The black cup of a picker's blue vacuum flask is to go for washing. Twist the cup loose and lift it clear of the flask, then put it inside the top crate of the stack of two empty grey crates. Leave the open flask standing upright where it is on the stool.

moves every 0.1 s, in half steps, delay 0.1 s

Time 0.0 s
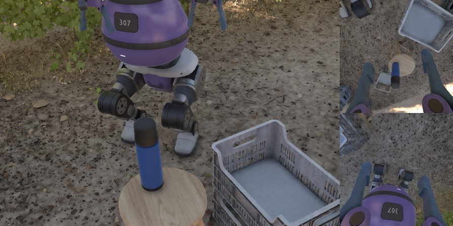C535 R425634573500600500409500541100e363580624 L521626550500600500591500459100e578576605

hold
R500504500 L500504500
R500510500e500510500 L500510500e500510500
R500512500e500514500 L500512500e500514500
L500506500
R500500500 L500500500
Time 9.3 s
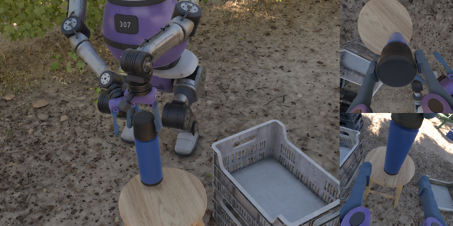C535 R454699513538543418410500457100e392652623 L468677487500600498403500526076e503622560

hold
L500496500
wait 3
L490496515
L481494535e545512500
L474494554e554516500
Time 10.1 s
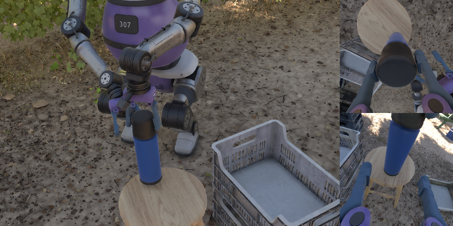C535 R454699513538543418410500457100e392652623 L466677489500600497403500526076e505623560

L468494566e548516501
L463492571e538514503
L463490571e527514504
L467492562e518512504
L475494552502500501500e513506502
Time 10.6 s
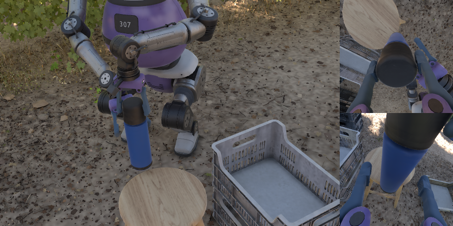C535 R454699513538543418410500457100e392651623 L457675507500600497404500526076e517627561

L481496540
L484496528
L491496513
hold
L500496500
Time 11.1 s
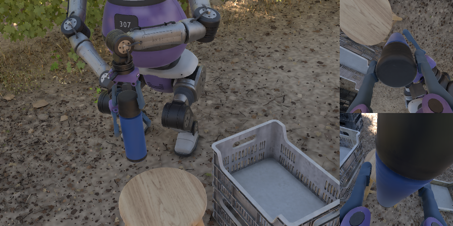C535 R454699513538543418410500457100e392652623 L453675515499600498403500526076e519628561

hold
R500500500500500500460
R500500500500500500460
R502500501500500500460
R500498500500500500460
R502498501500500500460
R500498500498500499490
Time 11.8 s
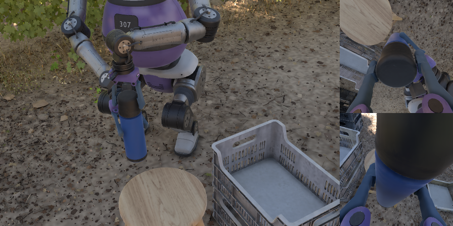C535 R454700513538543418409500457074e392651623 L453675515499600498403500526076e519628561

R500500500498500499490
R500500500500500500490 L499498502503500499500
L501498503504496500500
L499496502504480500500
L499496502504458500500
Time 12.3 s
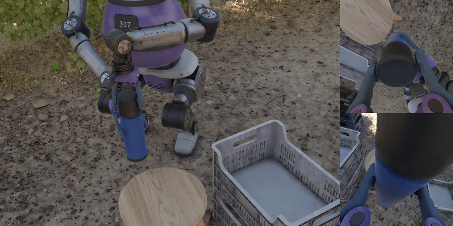C535 R454700513540543419410500456074e391651622 L453675515500600499403500525076e519628561

L498496499502426501500
L500496500500400500500
L500496500500390500500
L499498502502392501500
L499498502502396501500e497504501
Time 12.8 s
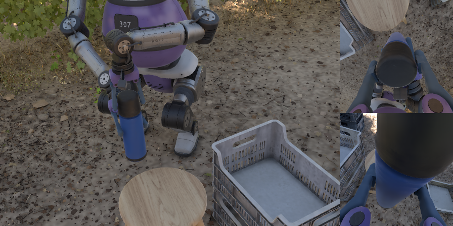C535 R454699513539542418410500457074e392651623 L453675515500600500408500460076e518630561

L497496501502398501500
L497496501500398500500
L497498501499398502500
L499498502499398502500
L497496501499398502500
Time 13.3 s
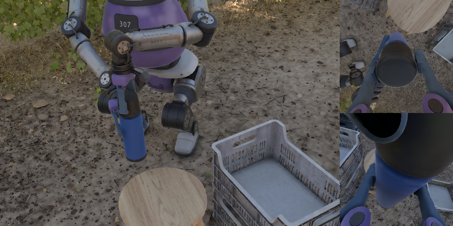C535 R454700513538542418409500458074e392652623 L453675515501600501482501402076e516633562

L498496499497398501500e501508503
L498498499497398501500
L500496500497396501500
L500496500498396499500
L498498499500398500500
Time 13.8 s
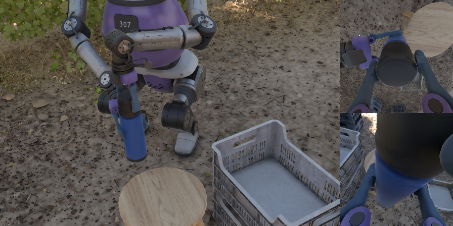C535 R454699513539542418410500457074e392652623 L453674515500600501571500430076e515636563

L499496497500398500500e496510505
L501496498498398499500
L500494500498398499500
L500496500500398500500
L500494500500398500500e494510504
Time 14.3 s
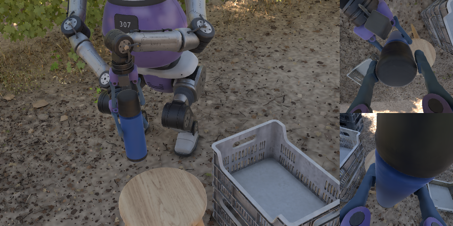C535 R454699513539542418410501457074e392651623 L453674515500600500596500528076e512640564

L500494500500396500500e503496499
L498494499500396500500
L500492500500398500500e501494498
L500494500500398500500e505494498
L500492500499398502500
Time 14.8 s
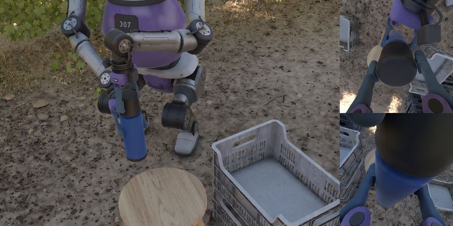C535 R454699513539542418410500457074e392651623 L453674515501600500540500592076e512640564

L498492499500404500500
L498494499500442500500
L500494500499480502500
L500494500499496502500
hold
